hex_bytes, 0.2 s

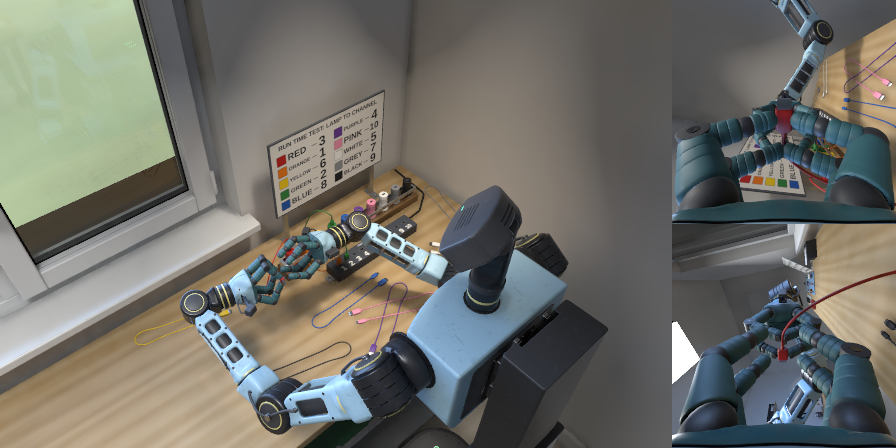R -136 1043 917, -78 -3 -62, 8 99 -15, 31, tips 18 -24 131, 19 24 131, -19 23 131, -19 -23 131. L -143 1036 882, 90 -1 45, 8 99 -15, 10, tips 19 13 108, 19 -13 108, -19 -6 109, -19 6 109. Base. Camera 1294, -1 70 71, 100 2 0

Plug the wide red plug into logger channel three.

8067F488E80882A800B99800800800800800800800800800800800800800800800800800800FFF800800800800800800800800800800800800800800800
